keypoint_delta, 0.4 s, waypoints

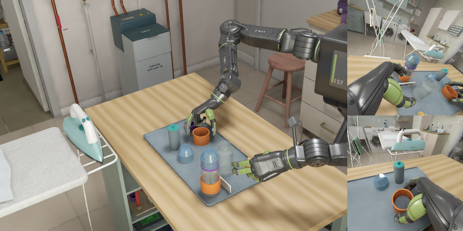R 32 917 1295, -9 84 -54, -99 0 17, 76, tips 15 1 125, 24 92 126, 6 92 125, -10 40 66, -22 39 60. L 161 836 1011, -43 55 71, 86 1 51, 72, tips 15 -4 124, 24 -90 125, 6 -90 125, -10 -40 66, -22 -39 59. Base. Camera 1774, -4 54 84, 100 8 0

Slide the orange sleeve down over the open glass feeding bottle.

R499499500494501502509500497t500504500i500496500m500495500r501500500l501500500 L500500500504500502497500498t500500500i500500500m500500500r500500500l500500500 B500500500
